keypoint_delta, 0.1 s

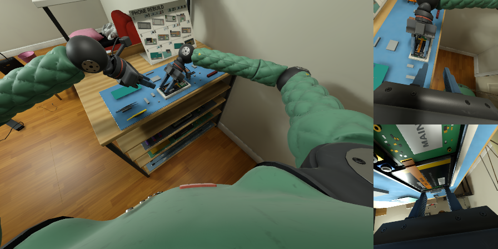R -123 461 544, -60 64 -47, 62 0 -78, 45. L -152 331 425, 53 74 42, 62 0 -78, 38. Base. Camera 506, 0 83 55, 100 0 0

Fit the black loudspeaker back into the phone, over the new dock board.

R500502500502500496497500503 L500500500 B500500500
